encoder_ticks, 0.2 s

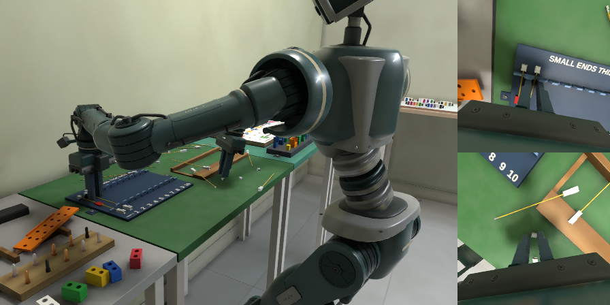R joints 97 6 -114 104 -95 55 30, 361 75 28, 6 21 -98, 94 -35 -1, 18. L joints 53 62 -55 82 74 -89 29, 479 440 20, 0 0 -100, 26 -97 0, 12. Torso joints 350. Base. Camera -419 870 446, 66 -69 -30, -71 -70 4
3148,2114,754,3231,968,2672,2393,18,2651,2755,1425,2976,2885,1032,2381,12,350,0,0,2048

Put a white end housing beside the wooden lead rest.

3113,2195,761,3257,966,2572,2134,18,2650,2754,1424,2974,2883,1035,2380,13,351,0,0,2048
